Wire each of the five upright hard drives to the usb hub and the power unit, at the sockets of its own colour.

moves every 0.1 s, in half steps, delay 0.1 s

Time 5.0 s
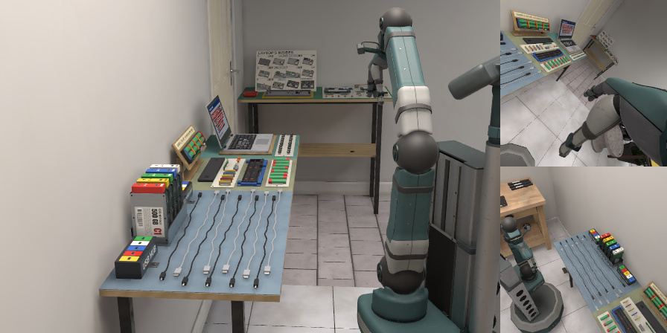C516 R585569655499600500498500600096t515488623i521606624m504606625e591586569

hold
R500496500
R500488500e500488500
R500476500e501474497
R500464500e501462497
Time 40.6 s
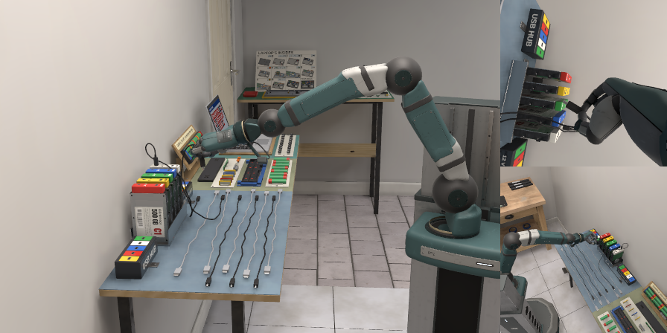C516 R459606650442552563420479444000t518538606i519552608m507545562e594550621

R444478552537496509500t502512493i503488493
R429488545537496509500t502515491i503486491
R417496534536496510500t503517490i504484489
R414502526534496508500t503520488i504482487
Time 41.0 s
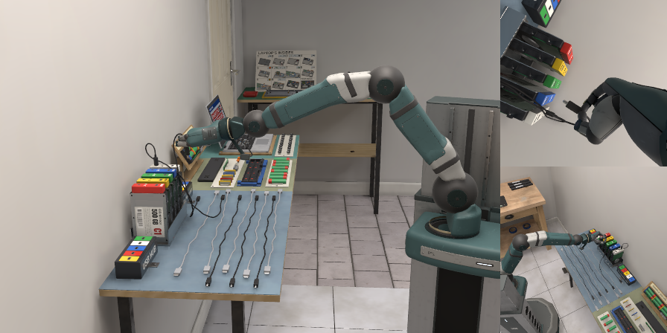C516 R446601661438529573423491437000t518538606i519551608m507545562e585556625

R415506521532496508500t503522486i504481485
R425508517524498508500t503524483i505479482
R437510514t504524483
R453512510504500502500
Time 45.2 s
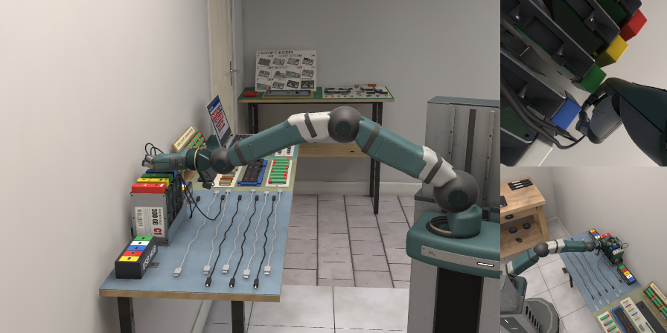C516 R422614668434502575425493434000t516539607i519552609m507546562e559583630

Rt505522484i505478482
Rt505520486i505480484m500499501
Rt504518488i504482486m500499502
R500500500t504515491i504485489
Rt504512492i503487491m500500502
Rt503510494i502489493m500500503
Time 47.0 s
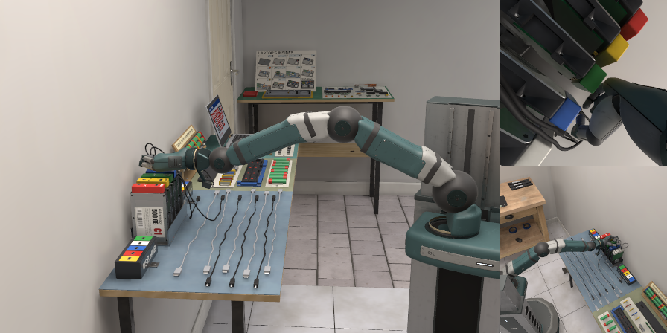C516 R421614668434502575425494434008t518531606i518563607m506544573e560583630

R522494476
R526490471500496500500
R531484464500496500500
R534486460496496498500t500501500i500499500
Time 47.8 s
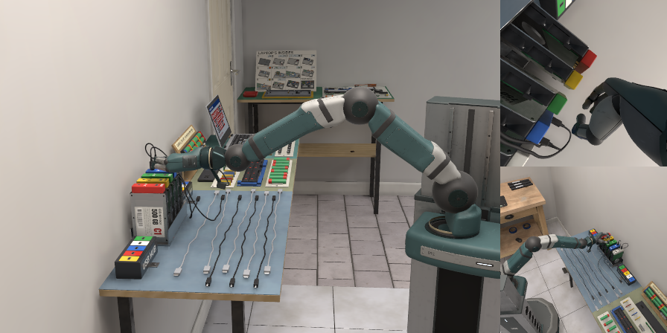C516 R433613652430512570429489431005t518533606i518561607m506543573e569569624

R526516439465496487500
R524516443467498486500
R524514443466498485500
R524512446466500485500
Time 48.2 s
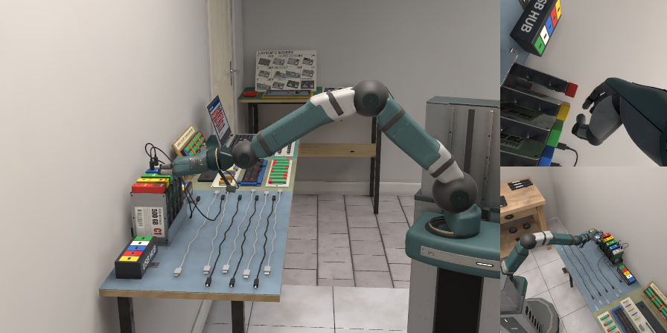C516 R438617638430536562429478433006t518532606i518562607m506543574e574563620

R524512446466500485500
R522512447466502485500
R522512447467504483500
R520512448467504483500
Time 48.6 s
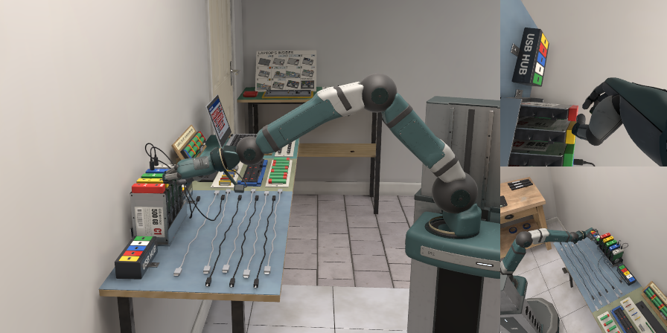C516 R444621626436558550426470440006t518532606i518562607m506543574e578560617

R520514448467506483500
R520514448469506482500
R520512448468508481500
R520514448469508480500
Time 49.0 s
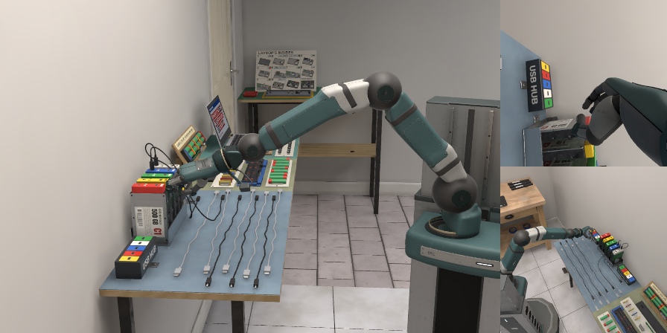C516 R449624615446576536420466451006t518532606i518562607m506543574e581558614

R520516448471508481500
R520516448471510481500
R522516447472512480500
R522518447471512478500
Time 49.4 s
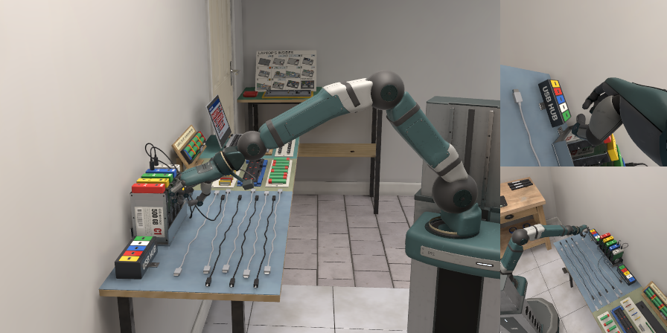C516 R454628603460589520412468465006t518532606i518562607m506543574e581557612

R519522446471514478500
R519530446474514479500
R521536445476514478500
R521540445476516478500
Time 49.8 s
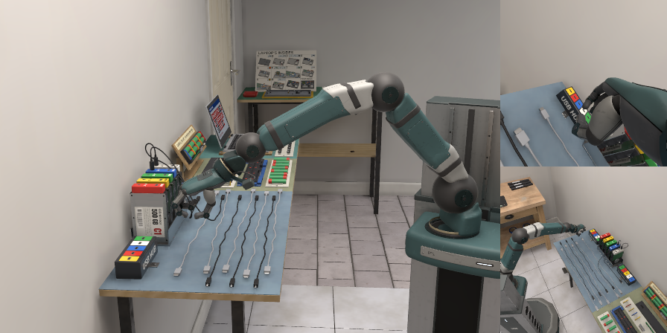C516 R459634591476597504405477480006t518532606i518562607m506543574e580558609

R520548448476518478500
R518554452478518478500
R515552458483516482500
R514544467488512486500
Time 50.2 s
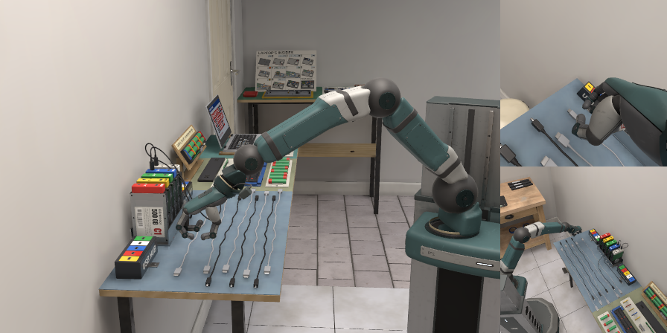C516 R464644579492599488400491496006t518532606i518562607m506543574e577561605

R510530479493508490500
R506518487496504493500
R502510492
R502506496499502498500
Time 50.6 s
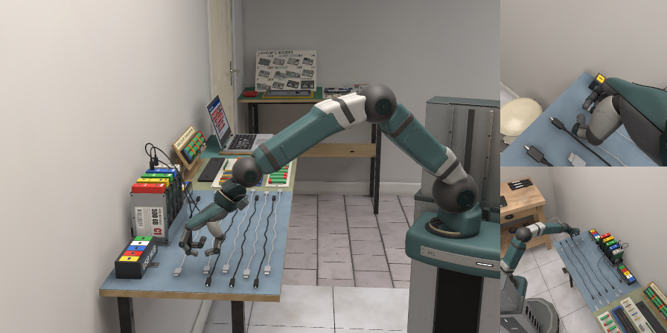C516 R466651574499598482400499503006t518532606i518562607m506543574e575564603

hold
hold
hold
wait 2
R514516496
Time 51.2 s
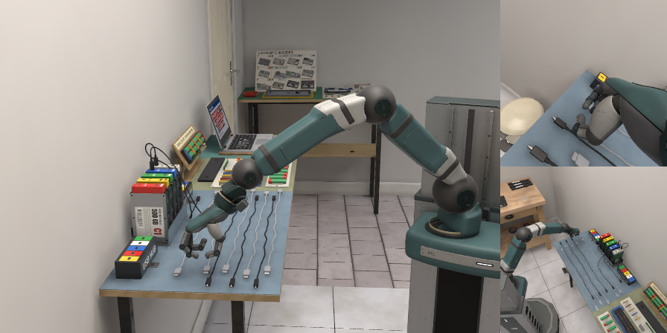C516 R466652574500598481400500503006t518532606i518562607m506543574e574564603

R527536494499498503500
R521544495
R507542500500500500500
R500538500
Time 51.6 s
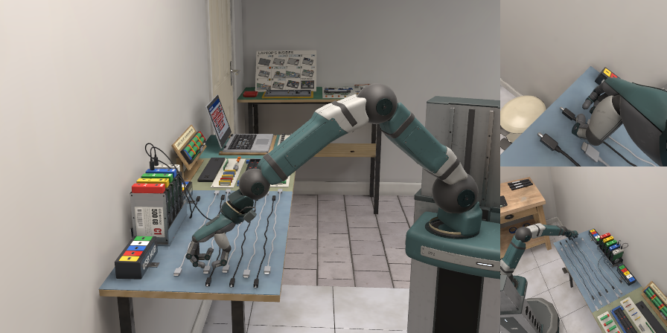C516 R470659573499598481400499503006t518532606i518562607m506543574e575564602

R500532500
R500526500
R500522500
R500514500
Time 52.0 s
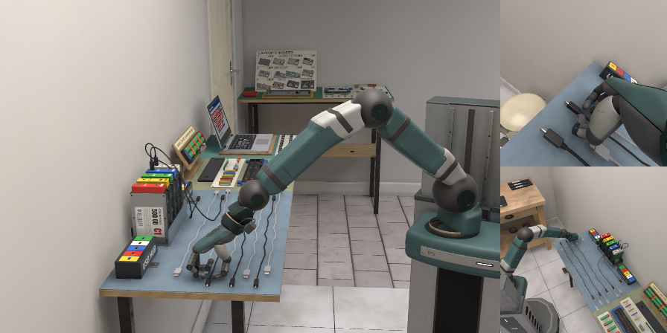C516 R470666573499598481400500503006t518532606i518562607m506543574e572567602

hold
hold
Rt500504500i501495500
hold
hold
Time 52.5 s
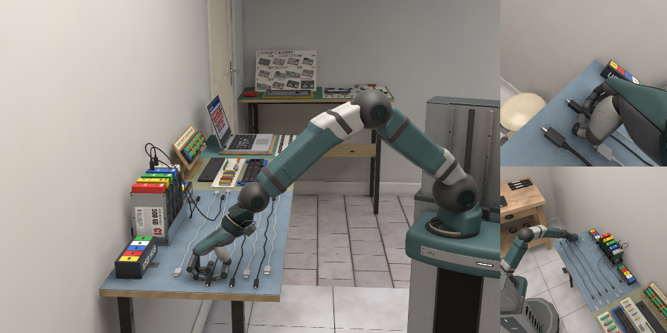C516 R470667573499598481400499503005t518532606i518561608m506543574e571567602

Ri500495500
Rt500502500
Ri500495500
Rt500499500i500499500
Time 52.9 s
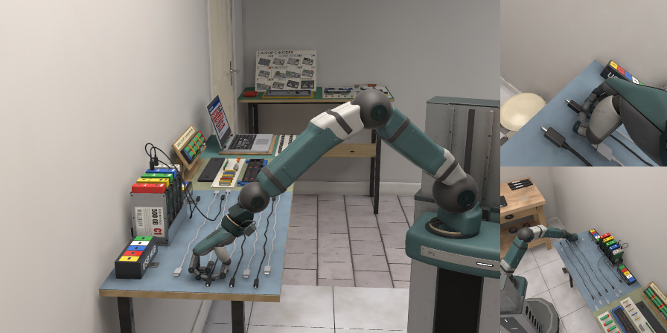C516 R470667573499598481400499503000t518535606i519556608m506543574e571567602

Rt500501499i501498499m500500498
Rt500504498i501496497m500500497
Rm500500497
Rt500505498i500495498m500500497
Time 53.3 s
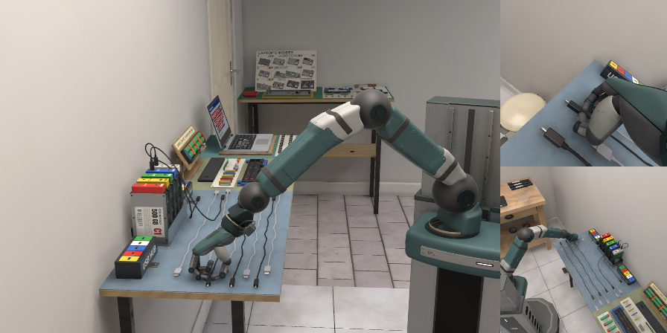C516 R470667573499598481400499503000t518535606i519555608m506543572e571567602

Ri501495498m500500497
Rm500500497
hold
Rm500500497
R500500500t501507497i501493496m500500497
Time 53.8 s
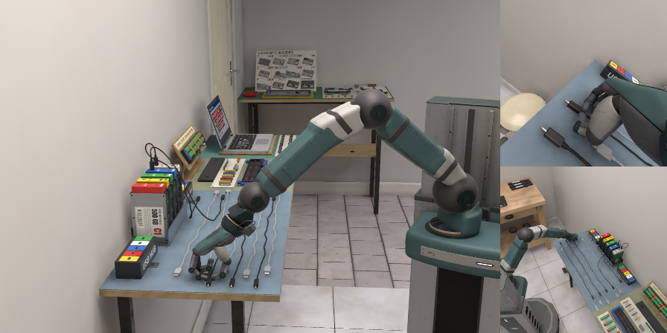C516 R470667573499598481400499503000t518535606i519555608m506543568e571567602

R500488500t502514492i503486491
R501472502t503522486i504480485m500501498
R501454509501500502500t503523485i505479484m500501498
R500444522503498505500m500501498
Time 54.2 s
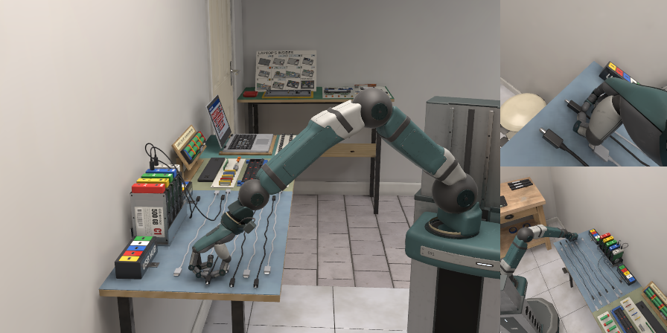C516 R470664573499598481400499503000t518535606i519555608m506544565e573566602

R500436546509492511500t502518489i504482487m500501497
R500434568517488515500t501514492i503485490
R499436578522486519500t501511494i503488492m500501498
R500440579524484522500
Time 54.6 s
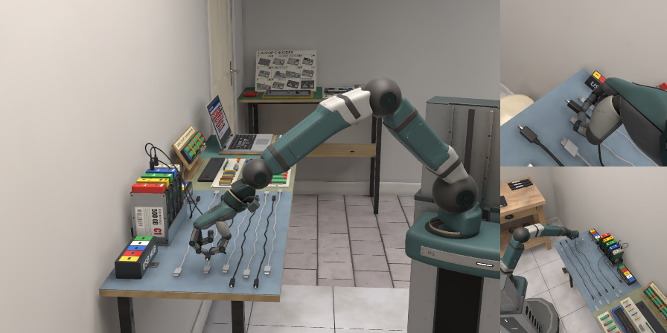C516 R470651582492599488400492497000t518536607i519555609m506545562e579559606

R501442577526484521500
R500446572528484520500
R499450570529486519500m500499501
R500452568529486519500
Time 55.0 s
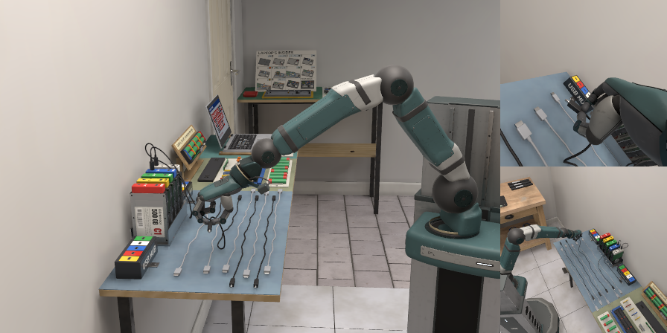C516 R469638599477597505404478483000t518536607i518555609m506546561e587553611

R500452565529488519500
R499456563531488518500
R499456563533488517500
R501458562533490517500
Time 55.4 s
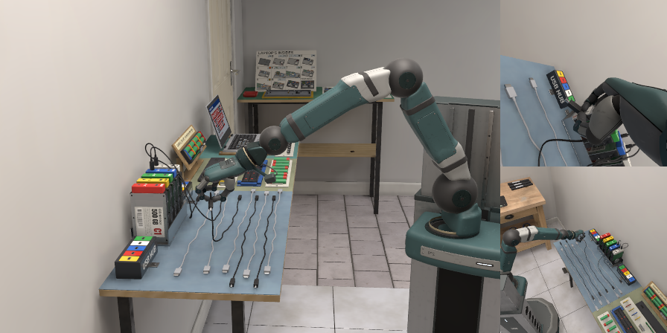C516 R469627614462589524410471468000t518536607i518555609m506545562e594550615

R500456560533492517500
R500458560533492514500
R494460559533494514500
R488462561534494515500
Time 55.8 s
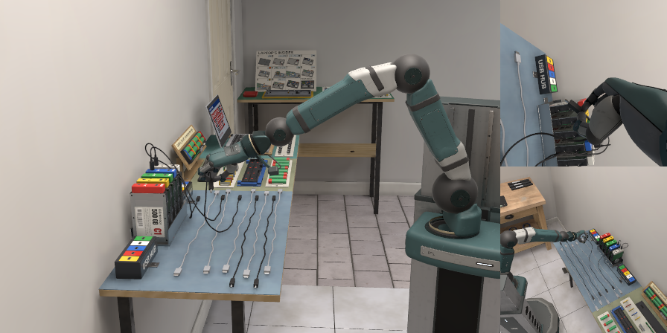C516 R468617627450576542416470454000t518536607i518555609m506545562e598548617

R477464559535494513500
R469466557535496513500
R457472551535496513500t501513492i503486491
R445480547537496512500t501516491i503484490
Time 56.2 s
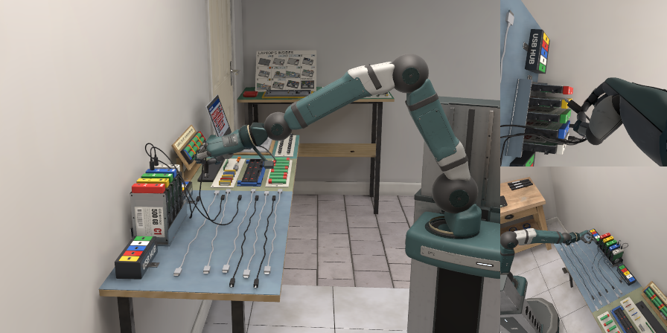C516 R463608640441557557421476443000t518536607i518555609m506545562e597549619

R434488537537494512500t502518489i504482488
R425494529537494512500t502520487i504480485
R419498523537494512500t503522485i505478483
R415502521534494511500t503524483i506477481
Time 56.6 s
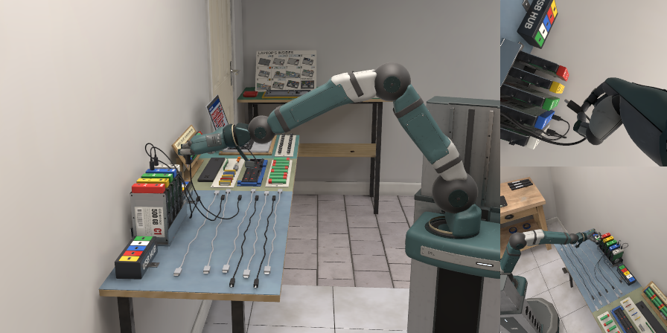C516 R449604649435535567425486435000t518536607i519555609m506545562e586555622

R416506518531496510500
R420506517528496510500
R432508514518498505500i506476480
R446512510507500503500
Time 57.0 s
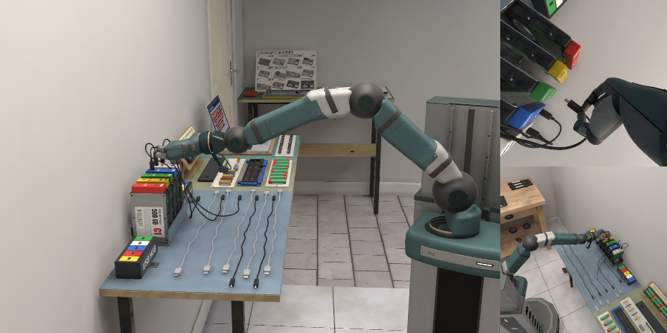C516 R431604654431514571428497431000t518536607i518555610m506545562e571567624

R460510505
R473508503t503522484i506478481
R484504501t502519488i505481485m500501499
R490504499t501515491i504484488m500501498
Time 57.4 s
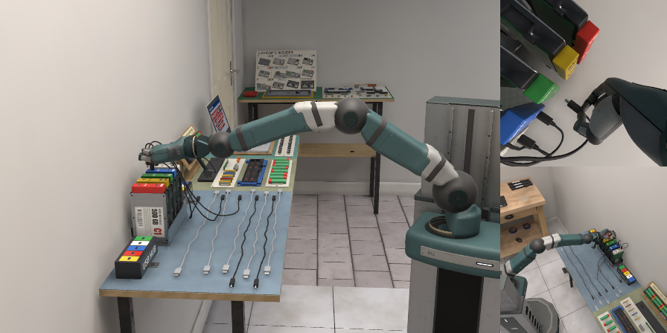C516 R421606656431511572428499431000t518536607i518555610m506545562e563577626

R494502499t500511493i503487491m500501499
hold
Rm500500501
hold
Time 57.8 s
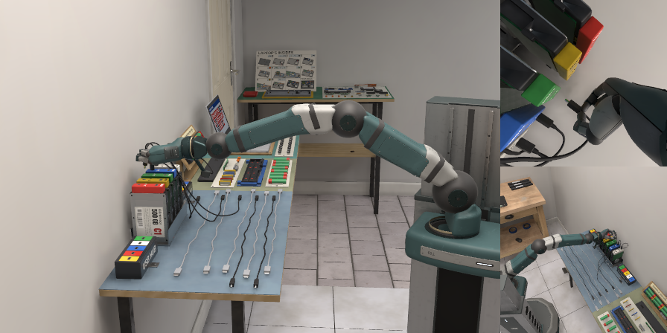C516 R420607656431511572428498431000t518536607i518555610m506546561e562578626

hold
R500500500501500497500
R500502500499500496500
R500502500499500496500
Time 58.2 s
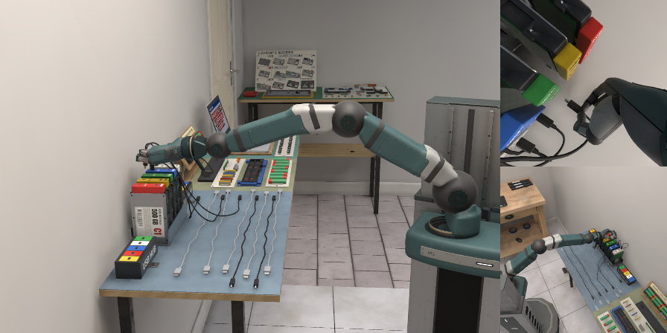C516 R420607656431511572428499431000t518536607i518555610m506546562e562578626

R500502500501500494500
R500502500501500494500
R500502500500500493500
R500504500499500491500
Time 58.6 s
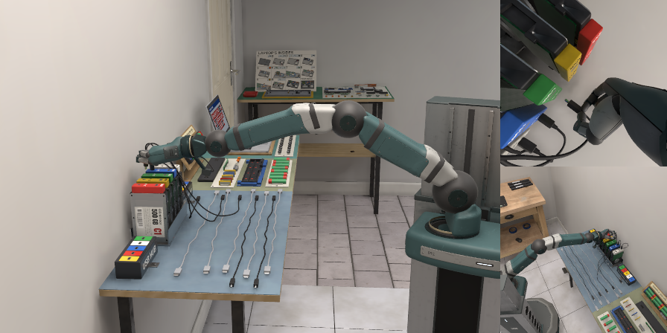C516 R420608656432514571428502431000t518536607i518555610m506546562e562578626

R500508500500500486500
R500508500499500481500
R500510500499500484500
R502510499499500488500
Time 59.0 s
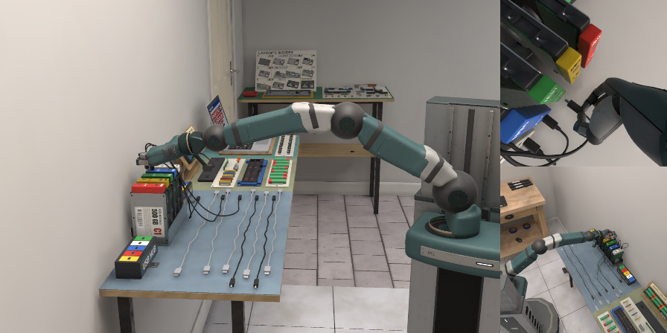C516 R420610656433522571429510430000t518536607i518555610m506546562e561579626

R499510498
R499510498
R500510500
R500510500
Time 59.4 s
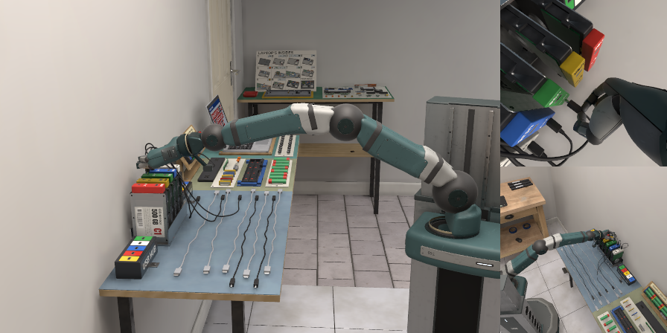C516 R420612656434524571429513430000t518536607i518555610m506546562e560581626

R500512500
R500514500t501513493i503486490m500499501
R500516500t501515492i504484488
R500518500t502517490i504481486
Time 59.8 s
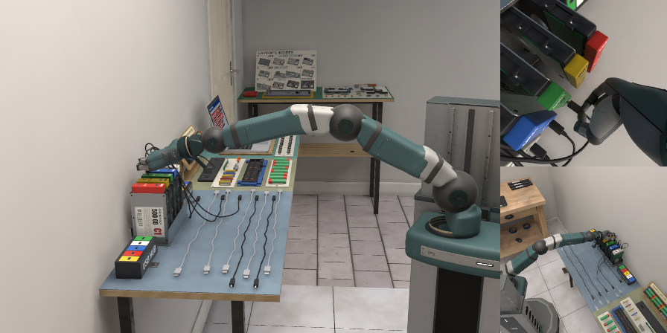C516 R420613656434524571429512430000t517536607i518555610m506545562e560581626

R500520500t503520488i505480484
R500520500t504522485i506478482
R498522501t504524483i506476480
R498526501
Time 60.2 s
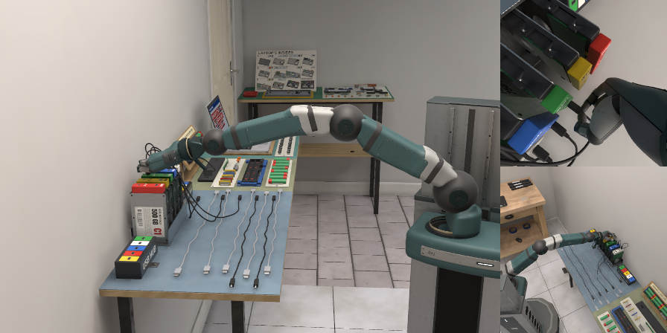C516 R420614656434524571429512430000t517536607i518555610m506545563e560581626

R498532501
R498534501i506477480
R496502501499500498500
R496502501t505525482i506475480
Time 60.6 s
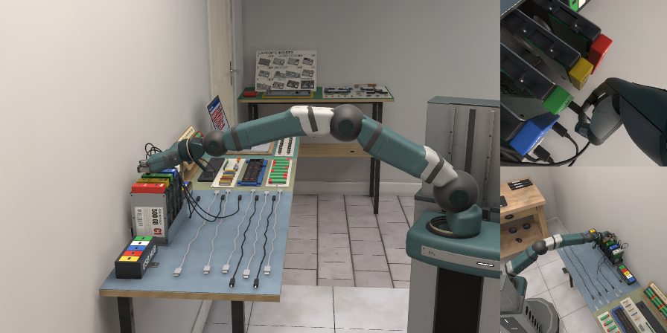C516 R420615656434524571429511430000t516536607i518555610m506545563e560581626

R497502499502500499500
hold
R500506500
hold
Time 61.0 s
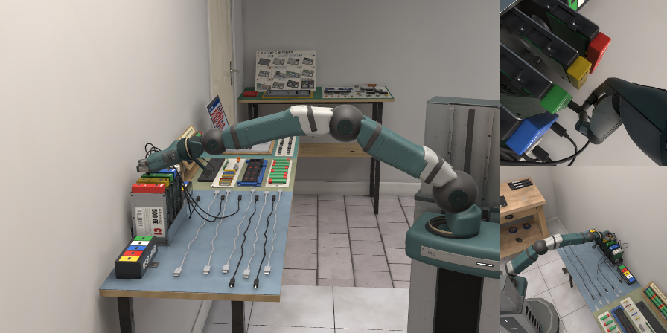C516 R420614656434524571429512430000t516539605i519554610m506545563e560581626

R500500500500500500500
hold
hold
hold
R500500500
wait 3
